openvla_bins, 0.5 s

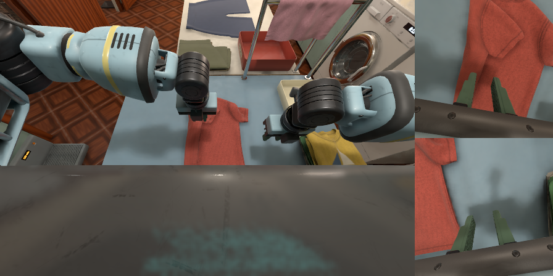R 218 -3 468, 0 31 95, 100 -1 0, 32. L -28 -72 491, 1 27 96, 100 0 -1, 27. Base. Head 0 63. Camera 1316, 0 -45 -89

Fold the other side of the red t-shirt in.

135 65 161 148 127 130 82 129 178 102 109 129 128 65 128 128 128 128 128
